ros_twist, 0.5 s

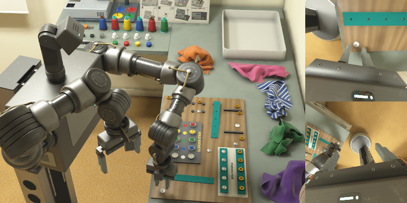R 372 -212 456, 0 0 -100, -50 -86 0, 110. L 410 34 55, 0 0 -100, 100 -2 0, 32. Base. Camera 790 -994 1452, -28 70 -66, 94 35 -3

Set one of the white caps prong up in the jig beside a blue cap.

right_twist: {linear: {x: 0.000, y: 0.000, z: 0.000}, angular: {x: 0.00, y: 0.00, z: 0.00}}
right_gripper: {position: 0.110}
left_twist: {linear: {x: 0.001, y: 0.002, z: -0.043}, angular: {x: 0.00, y: 0.00, z: 0.00}}
left_gripper: {position: 0.032}
cmd_vel: {linear: {x: 0.000, y: 0.000}, angular: {z: 0.000}}
